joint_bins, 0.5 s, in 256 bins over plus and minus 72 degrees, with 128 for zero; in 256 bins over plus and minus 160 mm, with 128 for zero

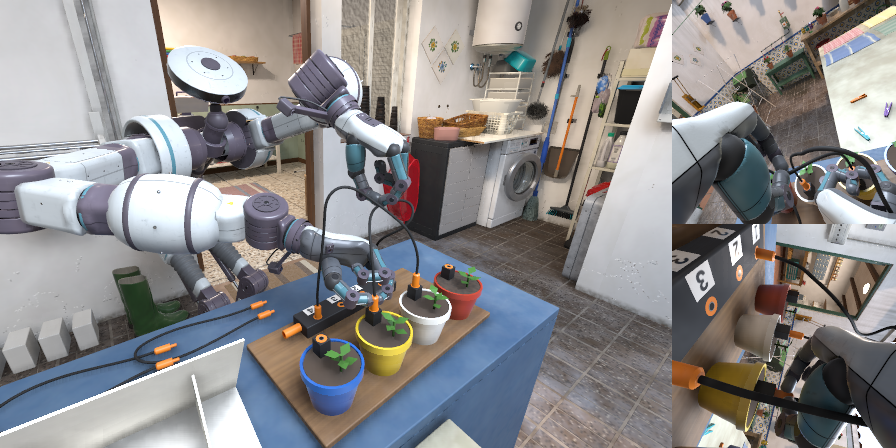R joints -48 122 79 98 19 -30 6, 976 -338 127, 82 -44 -38, 50 86 9, 0, tips 21 45 132, 28 69 136, 9 56 79. L joints 143 -3 -91 60 63 -76 66, 931 -246 261, 18 0 -98, -98 0 -18, 0, tips 24 -48 135, 28 -64 136, 9 -56 79. Torso joints 283. Base. Camera 1167 -744 455, -51 76 -39, 83 56 0

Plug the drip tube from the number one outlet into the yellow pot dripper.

156 121 104 135 184 145 88 23 126 106 137 124 152 138 128 127 139 132 140 129 150 130 121 135 40 125 159 139 122 96 139 128 129 139 128 128 128 128
